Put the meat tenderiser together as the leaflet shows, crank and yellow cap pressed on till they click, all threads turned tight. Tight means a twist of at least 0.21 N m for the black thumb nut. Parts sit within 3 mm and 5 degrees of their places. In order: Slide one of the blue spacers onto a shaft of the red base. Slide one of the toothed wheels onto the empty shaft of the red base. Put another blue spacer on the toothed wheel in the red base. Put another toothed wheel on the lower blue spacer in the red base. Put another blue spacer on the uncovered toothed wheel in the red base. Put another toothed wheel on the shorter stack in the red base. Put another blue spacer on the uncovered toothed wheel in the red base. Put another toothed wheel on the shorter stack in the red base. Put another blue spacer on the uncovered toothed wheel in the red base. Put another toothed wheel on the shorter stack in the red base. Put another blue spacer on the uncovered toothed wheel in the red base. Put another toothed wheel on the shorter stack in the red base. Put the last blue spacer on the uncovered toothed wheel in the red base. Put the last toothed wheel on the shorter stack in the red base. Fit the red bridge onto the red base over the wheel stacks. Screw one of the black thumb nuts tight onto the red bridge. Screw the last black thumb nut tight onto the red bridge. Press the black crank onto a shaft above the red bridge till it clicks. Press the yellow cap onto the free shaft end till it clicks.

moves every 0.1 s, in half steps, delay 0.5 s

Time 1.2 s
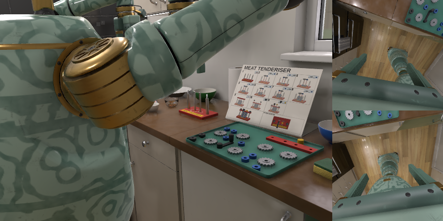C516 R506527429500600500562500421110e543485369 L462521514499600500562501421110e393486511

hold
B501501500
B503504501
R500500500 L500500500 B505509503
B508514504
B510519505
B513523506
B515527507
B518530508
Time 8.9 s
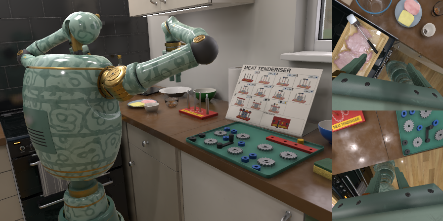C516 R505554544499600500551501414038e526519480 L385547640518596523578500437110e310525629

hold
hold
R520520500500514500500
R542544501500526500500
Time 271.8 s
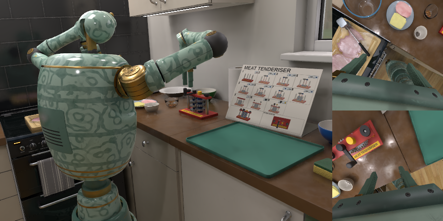C516 R519566580499600500530500405060e540517511 L400546638518596523578500437110e324524627

hold
hold
hold
hold
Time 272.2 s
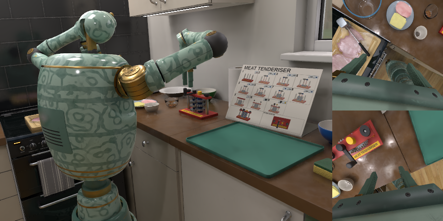C516 R519566580499600500530500405060e540517511 L400547638518596523578500437110e324524627

hold
hold
hold
hold
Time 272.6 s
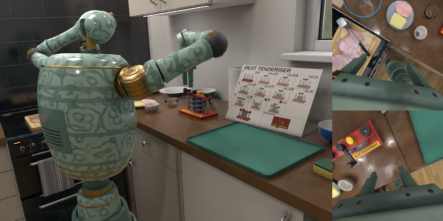C516 R519566580499600500530500405060e540517511 L400547638518596523578500437110e324524627

done
